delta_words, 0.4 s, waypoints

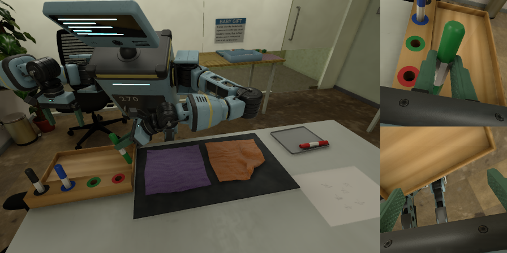R -489 391 634, -1 100 0, -100 -1 8, 110. L -261 428 539, -86 50 -9, -12 -1 99, 19. Base. Camera 1351, -1 55 83, 100 2 0

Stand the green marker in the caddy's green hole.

R right 0 L left 90 down 5 near 70 tipnear 2 cw 1 tipleft 16 close 4 B500500500
